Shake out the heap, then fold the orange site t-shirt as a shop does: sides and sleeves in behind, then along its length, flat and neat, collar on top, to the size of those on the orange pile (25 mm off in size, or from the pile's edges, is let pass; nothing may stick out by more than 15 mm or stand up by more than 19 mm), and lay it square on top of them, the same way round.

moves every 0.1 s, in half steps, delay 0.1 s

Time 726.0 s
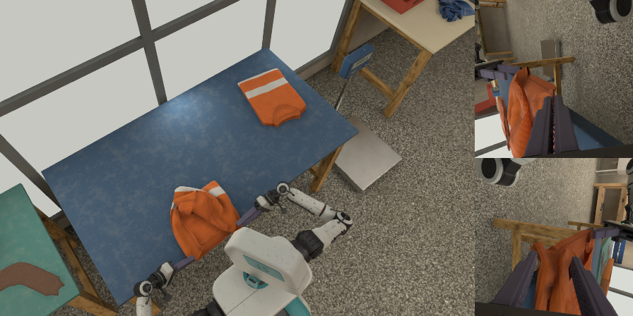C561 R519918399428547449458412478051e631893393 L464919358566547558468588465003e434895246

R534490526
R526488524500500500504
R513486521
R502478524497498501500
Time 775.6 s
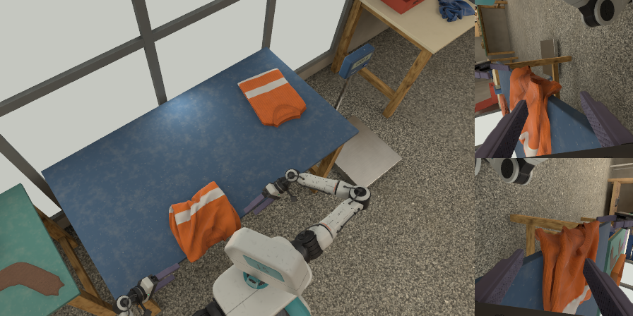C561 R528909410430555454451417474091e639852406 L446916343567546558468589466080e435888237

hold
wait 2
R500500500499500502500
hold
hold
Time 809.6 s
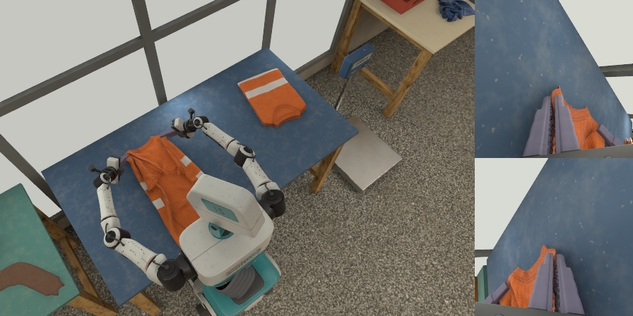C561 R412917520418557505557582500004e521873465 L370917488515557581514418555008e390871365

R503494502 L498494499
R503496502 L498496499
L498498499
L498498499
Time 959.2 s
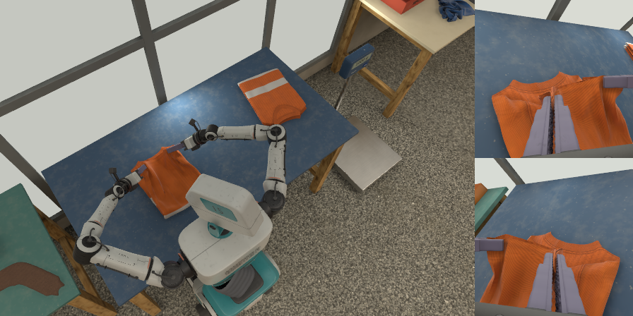C561 R427897485418557496537557573005e555843475 L399897462524557578580443518004e380825342

R501502503497500498500 L504510509495498497500
R500504504495500497500 L506514515493498496500
R500504504495502497500 L506514515491498492500
R500506504495502497500 L504514514489498491500
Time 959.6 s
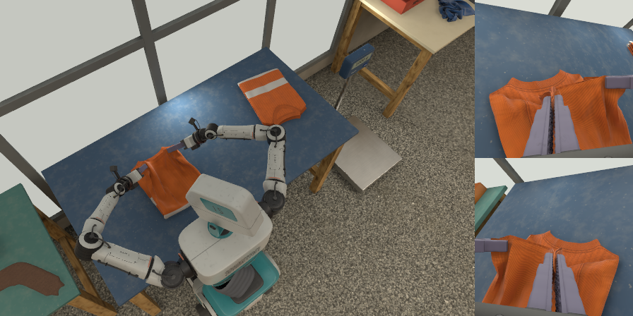C561 R428897486419559495539559571005e555844475 L401900465525561575577441522004e381826347

R500506504493500496500 L504516514491498492500
R499508506493500496500 L502518513491498492500
R499508506493502496500 L500518509490496490500
R499508506493502496500 L498516508490496490500
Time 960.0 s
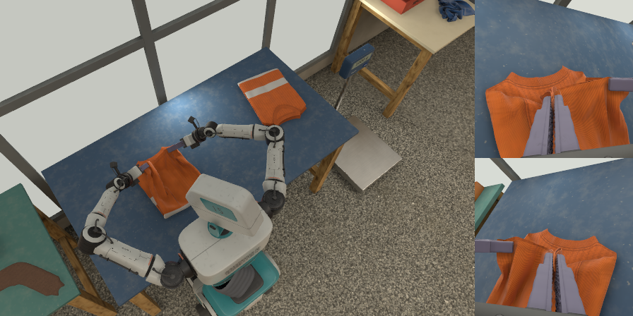C561 R427899487421561492541562568005e553846476 L401904467528565571573438528004e382827352

R499508506493500496500 L497516505490498490500
R499510506495500497500 L497514505491498491500
R500508504495502497500 L497512505493498492500
R500506504495502497500 L496510503493498492500e506504515
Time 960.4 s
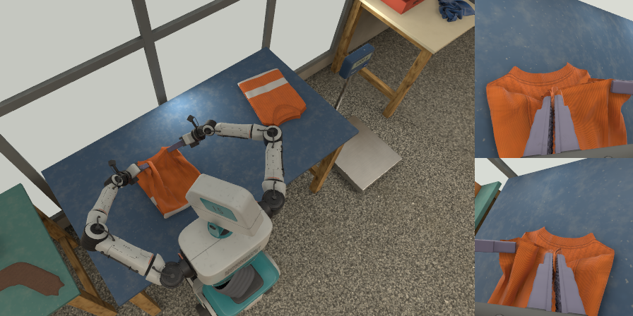C561 R427901489422562490543564564005e551847476 L400907469532567567568435533004e383830355

R498506503496500500500 L497508501494498494500
R499504502497500501500
hold
hold
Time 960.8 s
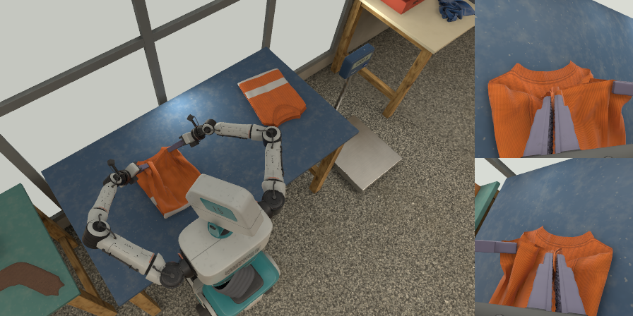C561 R427902489423562489543565563005e551848476 L400908469533568565566434535004e383830357

L500500500499500497500
hold
hold
hold
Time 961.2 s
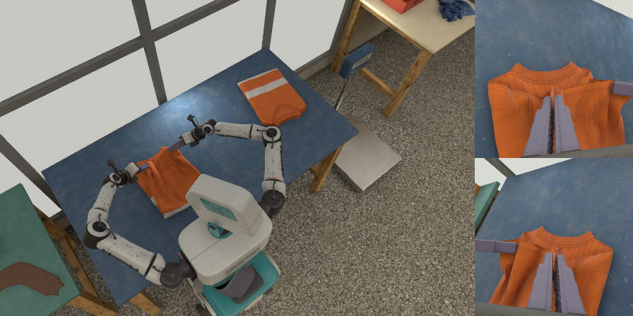C561 R427902489423562489543565563005e551848476 L400908469534568565565433536004e383830357

hold
L500502500
L501502498
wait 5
R497502501498500499500 L499502502
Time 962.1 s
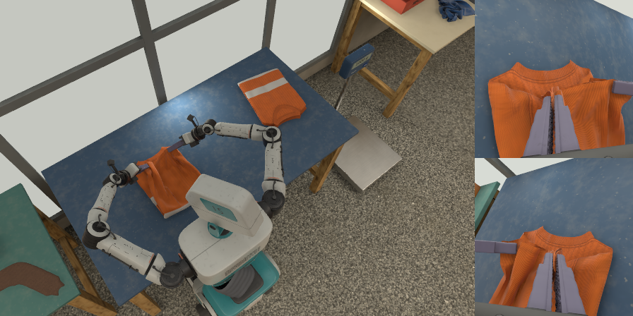C561 R427902489423562489543565563005e551848476 L400908468534568565565433536004e383830357

R497504501497500498500 L497504501501500498500
R497506501495500497500 L497506501500500496500
R497506501494500499500 L496506500501500494500
R496506503494500499500 L495506502501500494500
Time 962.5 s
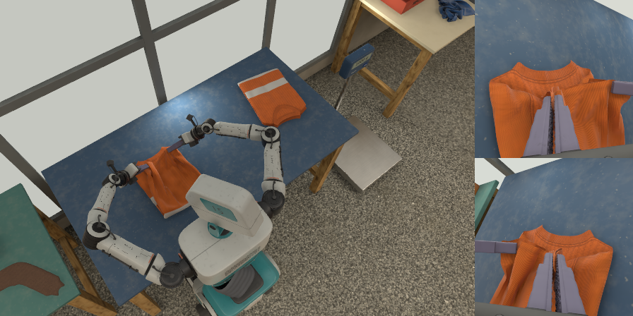C561 R426903489423563486544566561005e549849476 L400909469536567565564431535004e382833356

R498508503492500498500 L495506502501500494500
R498508503492500498500 L496506500499500493500
R497510501492502498500 L494506499500498491500
R497510501491502500500 L492506498500498491500
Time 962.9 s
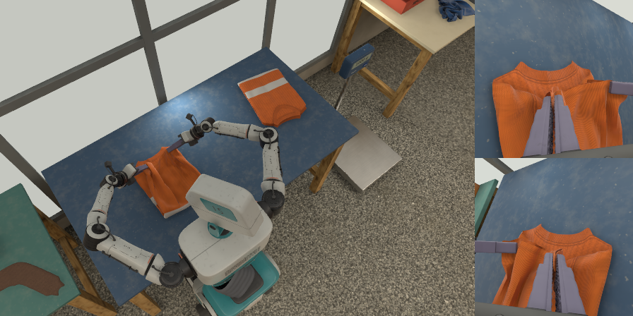C561 R426904490424563483545569556005e547851476 L398910469539564566560428535004e381837356

R496510503491502500500 L489506496501500489500
R496510503491500500500 L488506498502500488500
R496510503491500500500 L487508495502500488500
R496510503491502500500 L487506495501500489500
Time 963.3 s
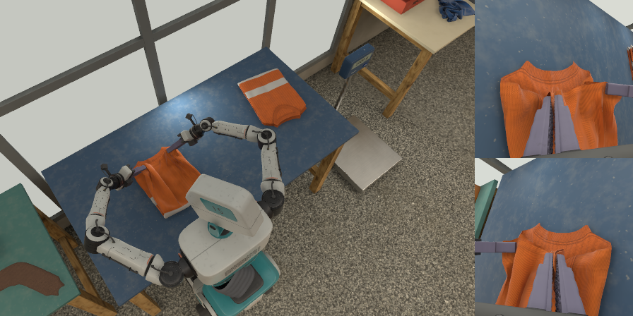C561 R425907490424562479545573551005e545854476 L396912468545560566554423534004e380843355

R498512503491502500500 L487504495501498489500
R497512505490500501500 L487504495501498489500
R497512505487500502500 L489504496503498490500
R499512506487502502500 L491504495503498490500
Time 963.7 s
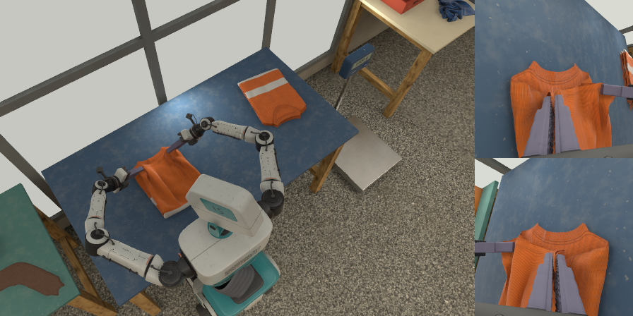C561 R425909491424560474545577545005e542857475 L393913467548556568547418534004e379847354

R502510505488504505500 L491504495503498490500
R502508505487502507500 L493504496502498492500
R504510509487502507500 L492504498503498495500
R504508509488502505500 L494502499503498495500
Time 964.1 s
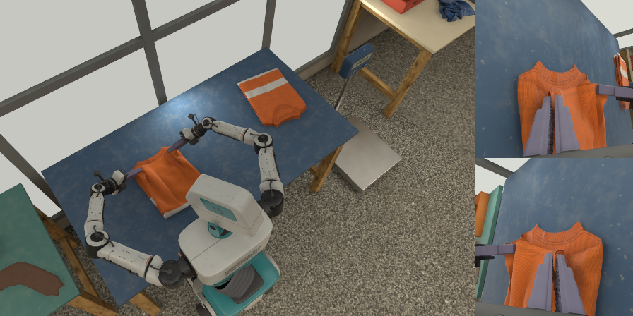C561 R425911493421554470543583536005e542862475 L391914466550551569542415532004e379851353

R505508507491502504500 L495502497502498492500
R505508507491502504500 L495502497502498492500
R507508508491502504500 L494502499
R505506507491500504500 L497500498500498496500
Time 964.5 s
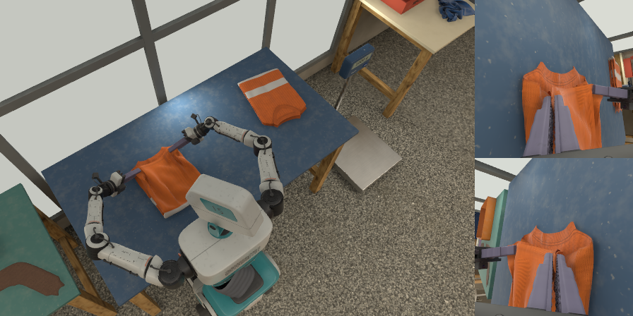C561 R426913494419549468541587529005e541866474 L390914465552548571538413532004e379853352

R505506507494500503500 L498500499500498496500
R503504504
L500500500501500498500
L500500500
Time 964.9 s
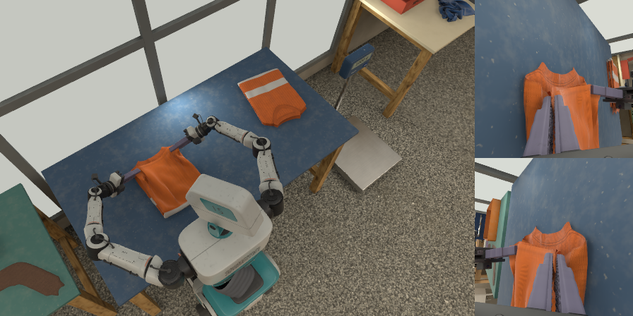C561 R427914495418547466539588527005e541867473 L390914465552547571535412532004e379854352

hold
hold
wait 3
R500502500495502502500 L498504499500500496500
R499506502489502503510 L497506498500502491511
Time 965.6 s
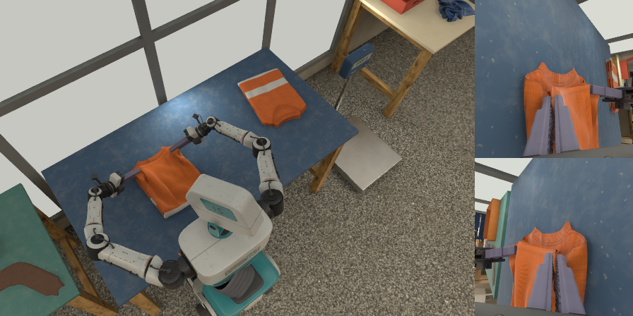C561 R427914495418547466539588527005e541868473 L390914465553546571535412532004e379855352

R499508502 L498506499
R499504502497500501519 L498504499499500497520
R500498500 L500498500
R498496499500500500504 L502496501500500500512
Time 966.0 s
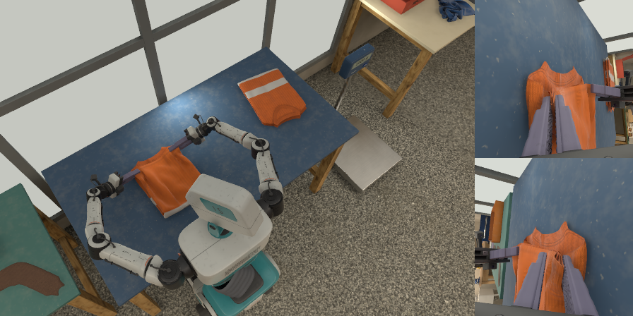C561 R427915496418544465538590522024e539869473 L389915465555545571532411532024e380856353

R497492498 L503494504
R497492498 L503492504
R498492499 L503492504
R498492499 L501494503
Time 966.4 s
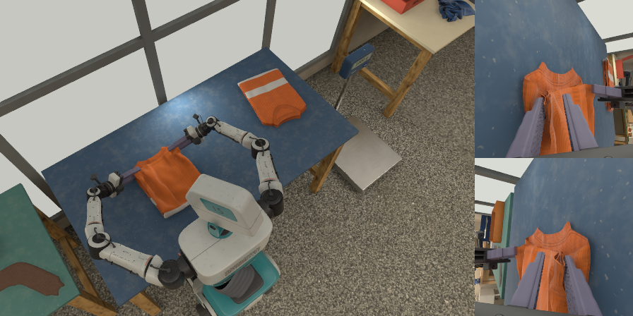C561 R426914495418544464538590522028e539868473 L390914466555545571532411532028e379855353

R495496504 L497496505
R492500509 L493498508
R488500514 L490500513
R486498517 L487500515
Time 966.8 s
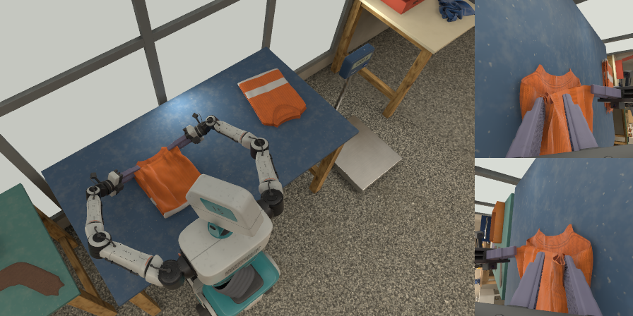C561 R425913497418544464538590522028e536868473 L389913467555545571532411532028e381856356

R487500520 L483500518
R487500520 L483500518
R487498520 L485498519
R487496520 L484496516
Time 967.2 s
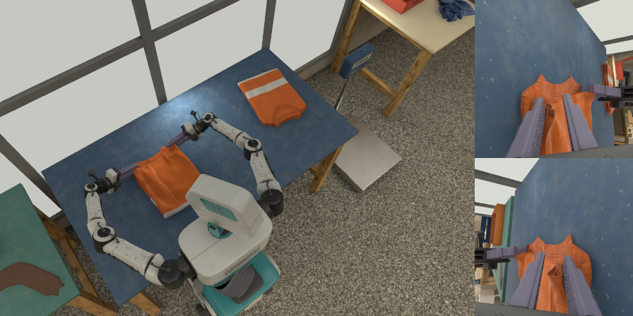C561 R422913501418544464538590522028e526868471 L385913471555545571532411532028e384858362

R487492518 L485492515
R491488516 L488488514
R495490509 L493492508
hold
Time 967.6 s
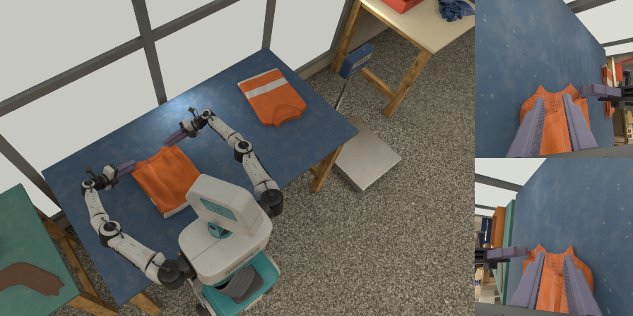C561 R420911504417544464538590522028e517866467 L382911474555544571532411531028e387860368

hold
L500500500
hold
hold
R503492499503498495503 L499492497496500503503
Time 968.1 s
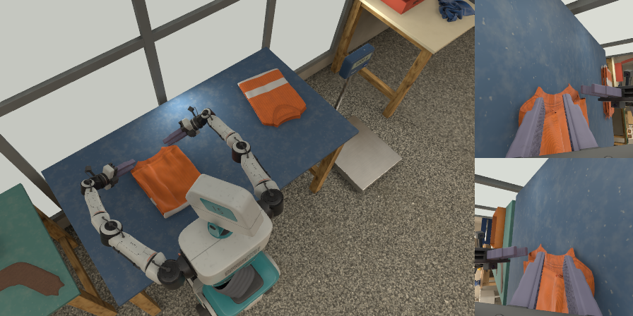C561 R420911505418544465538590522028e517866467 L382911474555545571532411532028e387860367

R509484496506498490505 L499482493492502507505
R512478495507498488500 L501476489490502510500
R515480494508498486507 L504478489489502512506
R513476493509496484500 L502476488487504511500
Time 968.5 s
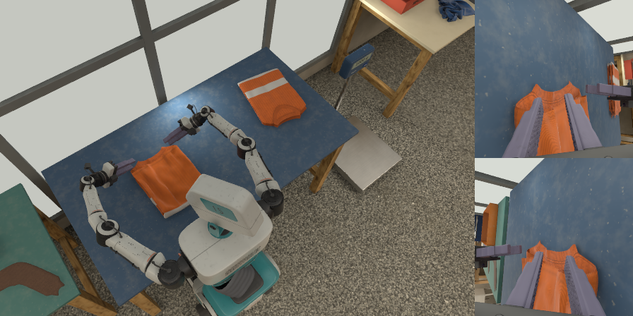C561 R422907504423553466546585527036e524861471 L383907472552553567538415537037e385852365

R516474493510496483504 L502474488486504513504
R516476493510496483500 L503476486485504515500
R516480493511496481505 L503480486484504516504
R514488492512496479500 L502486485482504515500
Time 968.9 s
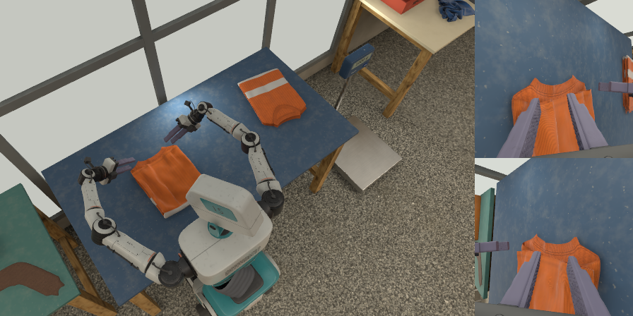C561 R425901502432566468556575535045e527853473 L383901469548566559548425545045e385842364

R512492491512494479503 L502492485482504515503
R512498491514494478500e489460496 L503498486482504520500
R512504491517496478503 L503504486483504522503e509468508
R512506491520496477500 L503504486482504524500e509476505
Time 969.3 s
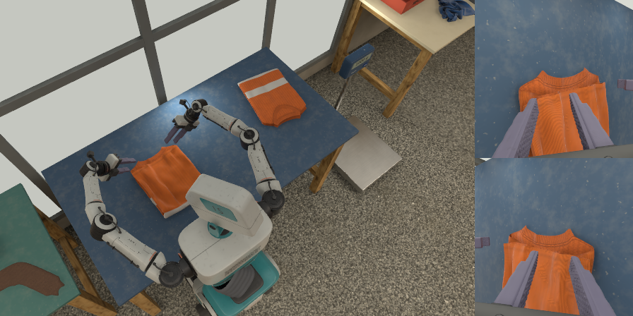C561 R428901500445579474566561545051e525844472 L384901466538579548560439553051e387834366

R509506491520496477500 L505504487482504524503e509480508
R510502494519496479500 L504504489484504525500e512478511
R510502494519496479505 L503504490485504523500e515478513
R510502494518496480500 L505504491486504522500e518478517
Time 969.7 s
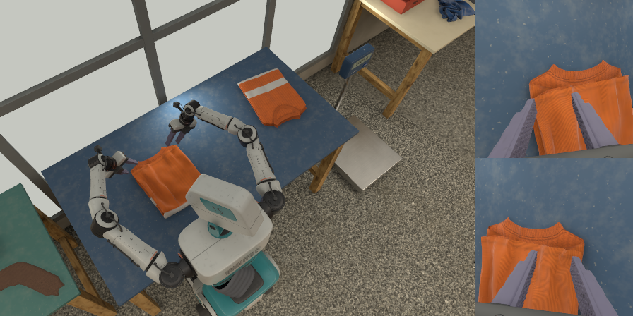C561 R430902499460590485573541554056e522837471 L384902463524590536571459557054e390829368

R510504494517496482500 L508502491486504522504e516482516
R511504497515496481500 L507502492487504520500e518484517
R507502495514496483504 L506502494488504516500e516488516
R506502497512498486500 L504504493489502515500e514492517
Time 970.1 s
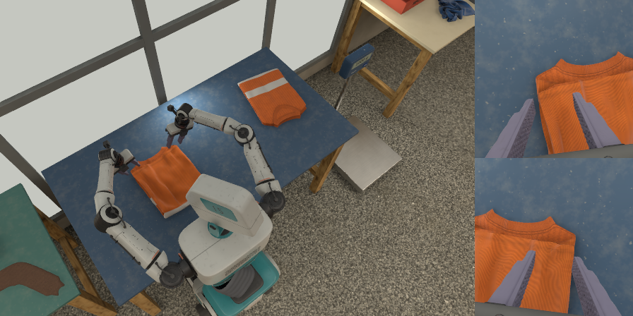C561 R432903498473596496576524561060e518833468 L386902462511596526578475558058e394825371

R505500496510498490500 L503502495490502513500e511496513
R504500497506498494500 L504500497
L503500499499500502503
hold
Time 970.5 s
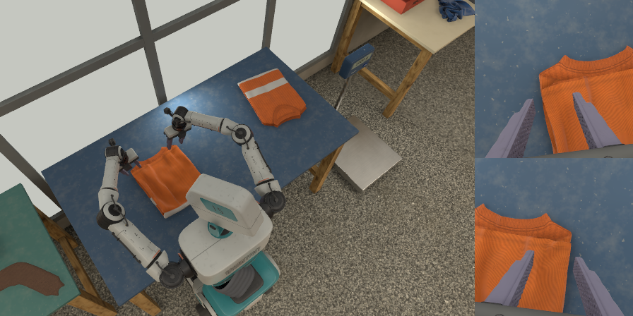C561 R433903497478598500576517563060e517831467 L386902461505597522579483558058e395825373

hold
hold
hold
hold
R499510502501502498500 L497510501497500501500
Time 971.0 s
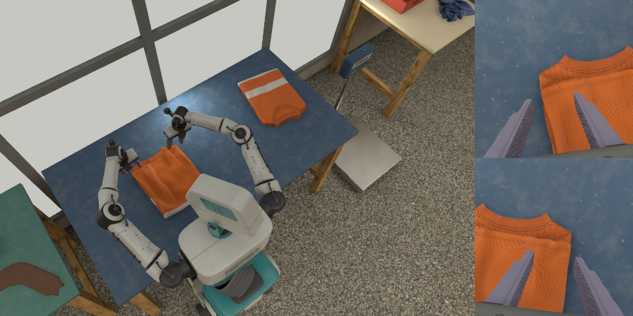C561 R433902497478598500576517563060e517831467 L386902461505597522579483558061e395825373

R501520503500502496500 L497520501
R501530503500500496500 L499530502495500502500
R501532503500500496500 L499532502495500502500
R500532504501500494500 L501534503495500502500
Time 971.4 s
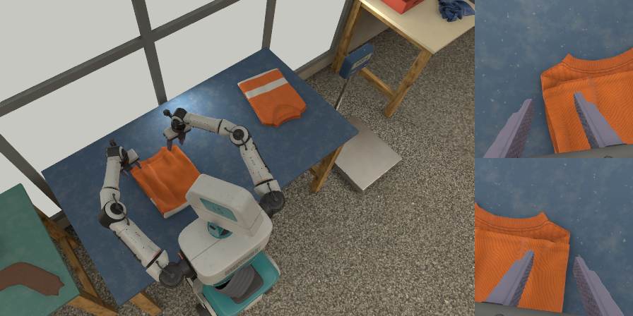C561 R433908498481598500577515562060e514834467 L386908461504598519579485559061e396828376

R499532502 L499534502495498502500
R499530502502500497500 L499530502495498502500e506526515
R501524503502502497500 L499522502e501522507
L498512499499500502500e497512501
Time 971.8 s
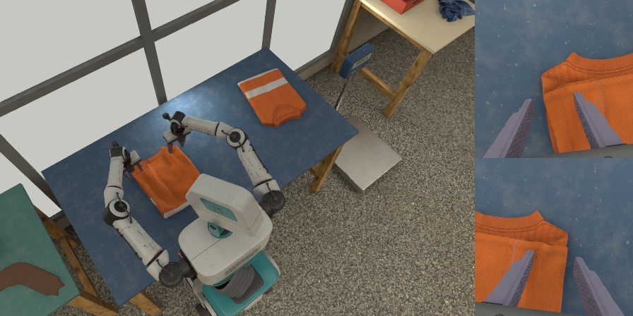C561 R433915498484599501578511562060e511837466 L386914461503599515579488560061e397833379

L498504499
hold
hold
R500502500
R500504500 L500502500
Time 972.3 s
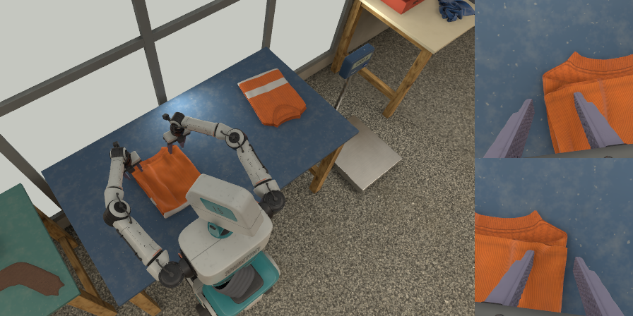C561 R433915498485599502578511562060e511837466 L386915461503599515579489560061e397834379

R500508500 L500506500
R499508502 L500510500
R500508500 L500508500
R500508500 L500508500
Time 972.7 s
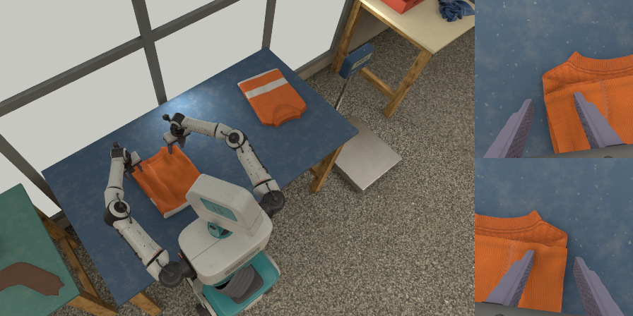C561 R433916498485599502578511562060e511838466 L386916461503599515579489560061e397835379

R500508500 L500508500
R500508500 L500508500
R500508500 L500508500
R500508500 L500508500
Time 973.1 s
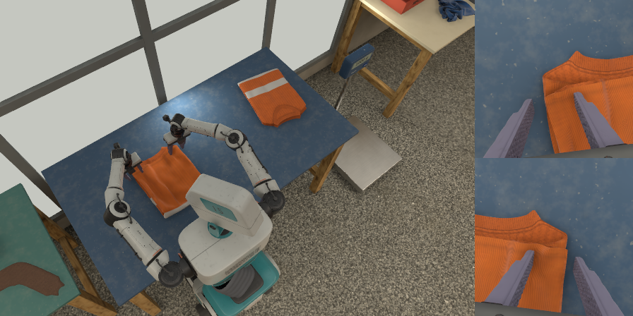C561 R433918498485599502578511562060e511839466 L386918461503599515579489560061e397835379

R500508500 L500506500
R500508500 L500506500
R500508500 L500508500
R500508500 L500508500
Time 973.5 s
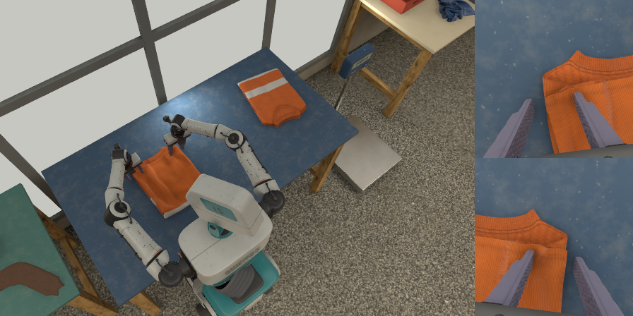C561 R433920498485599502578511562060e511840466 L386920461503599515579489560061e397836379

R500508500 L500508500
R500508500 L500508500
R500508500 L500508500
L500506500
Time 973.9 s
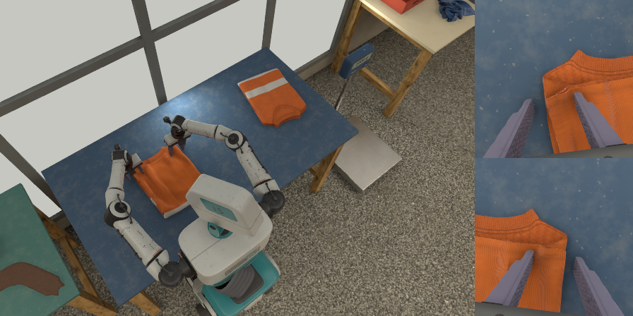C561 R433921498485599502578511562060e510841466 L386921461503599515579489560061e397837379

hold
hold
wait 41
R500502500499498497495 L500504500498500499495
hold
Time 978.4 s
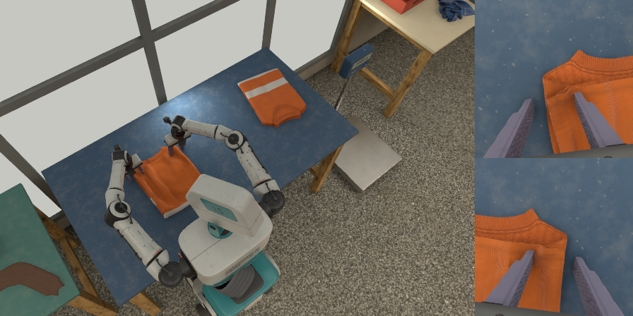C561 R433921498485599501578511562060e510841466 L386921461503599515579488560061e397838379

L500502500499500502500
hold
hold
hold
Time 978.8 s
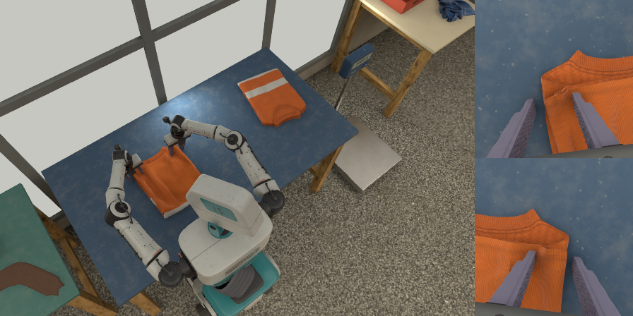C561 R433921498485599501578511562055e510841465 L386921461503599515579489560056e397837379

R500504500500500500495 L500504500500500500494
R498504499 L502504501
R497504498500500500495 L502504501501500498495
R495504497499500502500 L503504504
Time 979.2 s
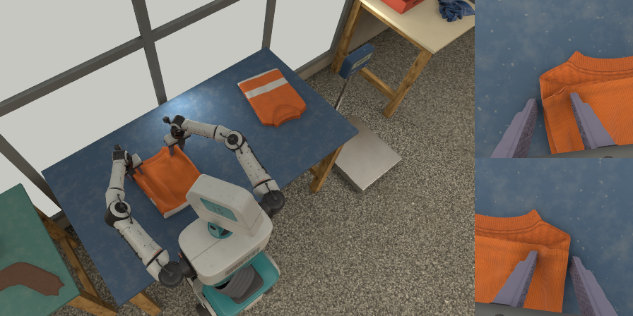C561 R433921498485599501578512562046e510841465 L386921462503599516579488560045e397837379

R497504498499500502494 L503504504501500498495
R497504498 L504502505
R497504498499500502495 L504504505501500498494
R495504497 L506504506502502497500
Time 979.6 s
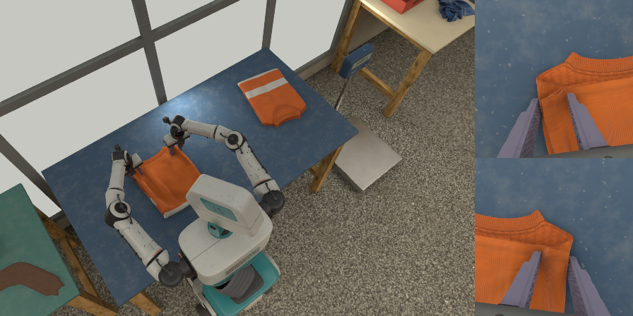C561 R432921497483599500577513562035e510842466 L387921462505599517579486560035e397838379

R495504497496500503495 L503504504502502497495
R495504497496498503500 L503504504502500497500
R497504498498498503500 L503504504502500497500
R495502497498500503500 L504502505504500497500
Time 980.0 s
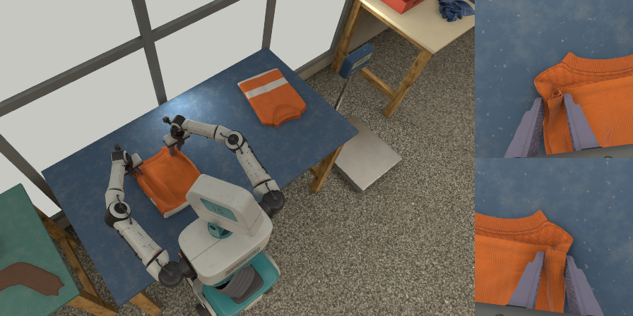C561 R431921497481598498577516562030e511842466 L388921463508598518579483559030e396839379

R493502496497500505500 L504502505504500497500
L503502502502500497500
hold
L502504501
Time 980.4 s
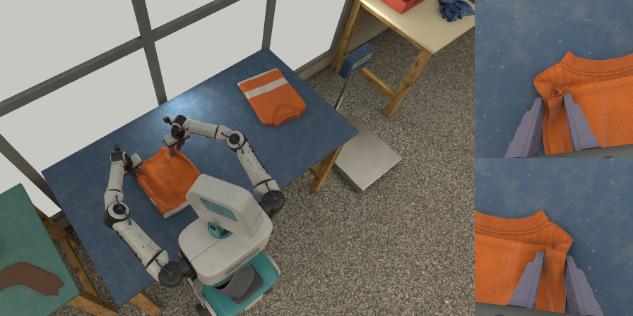C561 R430921496479598496576519562030e511842467 L389921464510597520578480559030e396839378

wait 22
L502502501
R498502499498500499496 L502502501500500500496
hold
hold
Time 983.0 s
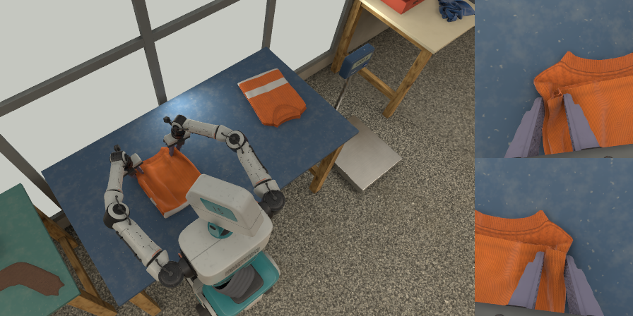C561 R430921496479598496576519562030e511843466 L389921464510597520578480559030e396839378

hold
hold
hold
R500502500500500500495 L500502500500500500495
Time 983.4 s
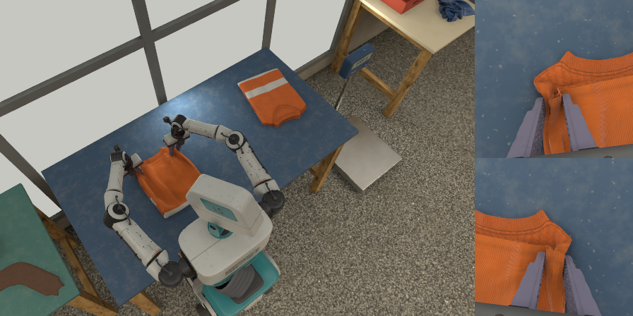C561 R430921496479598495576519562027e511843466 L389921464510597520578480559026e396839378

R498502499499500502500 L502502501
R496504500498500503496 L501504503502502497496
R497504498497500505500 L503504504505502496500
R497504498497498505495 L501504503505500496495
